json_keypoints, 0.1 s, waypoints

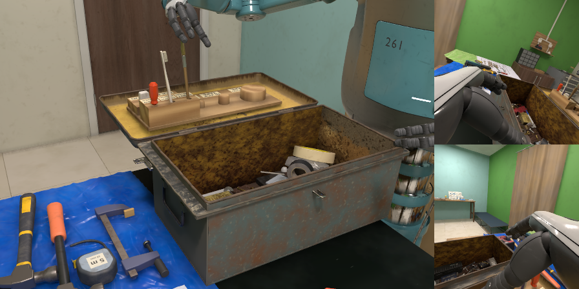R 476 -341 1082, -7 71 -70, 82 44 36, 96, tips 16 -12 123, 21 102 126, 4 106 125. L 377 159 1004, 1 -92 -39, -99 4 -12, 96, tips 15 12 123, 21 -106 124, 4 -106 125. Base. Camera 1090 452 1321, -58 -68 -45, -77 64 2
{"right": {"points": [485.1, -426.3, 1165.6, 428.5, -366.1, 1061.0, 524.0, -315.3, 1102.9], "thumb": [15.7, -11.7, 123.1], "index": [21.4, 101.6, 125.5], "middle": [3.7, 106.4, 125.4]}, "left": {"points": [375.7, 269.3, 1051.8, 319.4, 161.4, 997.5, 434.4, 156.7, 1011.4], "thumb": [15.1, 11.9, 123.1], "index": [21.2, -105.6, 124.3], "middle": [4.1, -106.2, 125.3]}, "base": [0.0, 0.0, 0.000]}

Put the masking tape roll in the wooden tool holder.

{"right": {"points": [480.1, -385.1, 1164.5, 418.8, -340.6, 1054.9, 504.3, -273.6, 1095.5], "thumb": [15.5, -12.1, 123.5], "index": [21.5, 105.9, 123.8], "middle": [3.8, 106.6, 125.4]}, "left": {"points": [376.2, 270.0, 1051.3, 319.8, 162.1, 997.1, 434.9, 157.4, 1010.9]}, "base": [0.5, -0.7, 0.001]}
